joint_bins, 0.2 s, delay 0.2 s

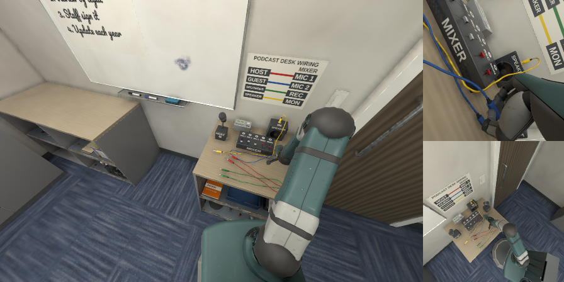R joints 29 41 119 -30 -27, 548 -276 52, 9 -37 -93, 98 -13 15, 3, tips 18 34 106, 18 58 107, 7 45 63. Torso joints 659. Base. Camera 19 171 790, 67 -1 -74, -2 -100 0

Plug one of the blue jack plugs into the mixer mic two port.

123 127 123 129 159 1 128 128 128 128 128 128 128 128 128 128 128 128 128
